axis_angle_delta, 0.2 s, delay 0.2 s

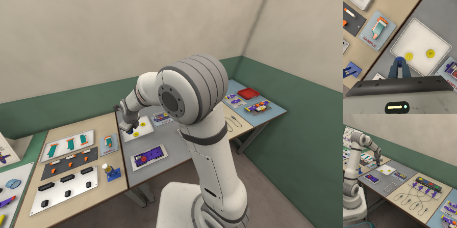R 383 444 902, 9 28 -96, 96 -28 1, 10. Base. Camera 4 159 1442, 71 8 -70, 11 -99 0

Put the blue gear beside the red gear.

position: -6.7 -7.9 -1.4; rotation: 0.00 0.02 1.00 11.9; gripper: 0.0
base: 0.0 0.0 0.0
